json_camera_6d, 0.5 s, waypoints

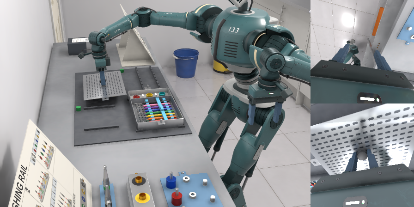R -248 -107 1771, 6 89 45, -18 -44 88, 29. L 356 52 1226, 1 89 46, -99 8 -14, 75. Base. Camera 785, -1 -89 -46
{"right": {"position": [-0.248, -0.107, 1.771], "rotation": [-0.982, 0.138, -0.131, -0.179, -0.436, 0.882], "gripper": 0.029}, "left": {"position": [0.356, 0.052, 1.226], "rotation": [0.162, 0.453, -0.877, -0.987, 0.081, -0.140], "gripper": 0.075}, "base": [0.000, 0.000, 0.000]}

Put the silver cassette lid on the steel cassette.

{"right": {"position": [-0.168, -0.111, 1.694], "rotation": [-0.983, 0.119, -0.139, -0.177, -0.441, 0.880], "gripper": 0.021}, "left": {"position": [0.357, 0.052, 1.226], "rotation": [0.161, 0.453, -0.877, -0.987, 0.081, -0.140], "gripper": 0.075}, "base": [0.000, 0.000, 0.000]}
